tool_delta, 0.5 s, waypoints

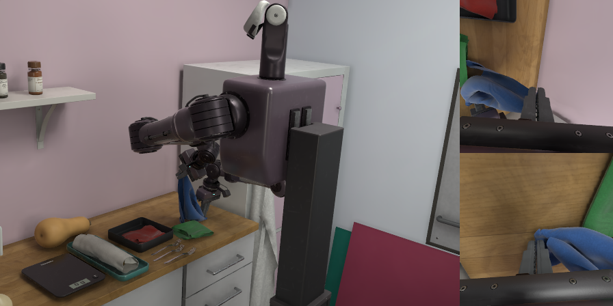R -64 813 1908, -20 98 9, -60 -6 -80, 2. L -154 619 1820, -53 64 56, -52 -77 38, 2. Base. Camera 1708, 2 27 96, 100 -6 0

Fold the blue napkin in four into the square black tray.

R500501498500500500501 L500500500500500500501 B500500500
